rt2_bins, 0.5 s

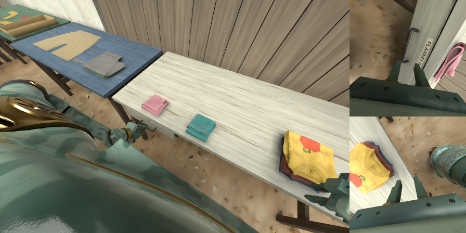R 355 -327 942, 14 1 -99, -96 26 -13, 32. L 302 379 737, 70 -3 -72, 72 7 69, 34. Base. Head 32 56. Camera 122 38 1374, 47 30 -83, 53 -85 0

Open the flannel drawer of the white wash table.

0 128 128 128 128 128 128 181 122 138 111 135 109 120 175 128 128 128 128 128
